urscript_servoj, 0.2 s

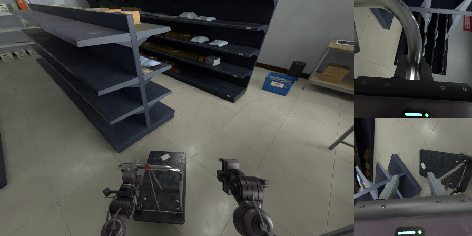R joints -22 14 -17 135 25 -66 -94, 451 -189 872, 70 0 -71, -71 0 -70, 60. L joints -21 16 -19 104 21 -2 -79, 521 197 798, 98 -1 -17, 17 -1 98, 23. Torso joints 695. Base. Head 0 40. Camera 136 1 1416, 76 0 -65, 0 -100 0
servoj([-0.3775, 0.2365, -0.2960, 2.3497, 0.4419, -1.1483, -1.6417]) # right
rq_move(116) # right
servoj([-0.3642, 0.2812, -0.3306, 1.8171, 0.3664, -0.0436, -1.3841]) # left
rq_move(202) # left
set_torso([0.695])
set_base([0.000, 0.000, 0.0000])
set_head([-0.0011, 0.7019])

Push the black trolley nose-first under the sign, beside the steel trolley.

servoj([-0.3760, 0.2330, -0.2931, 2.3473, 0.4377, -1.1496, -1.6416]) # right
servoj([-0.3597, 0.2731, -0.3293, 1.8098, 0.3731, -0.0428, -1.3817]) # left
rq_move(255) # left
set_base([-0.014, 0.041, -0.0363])
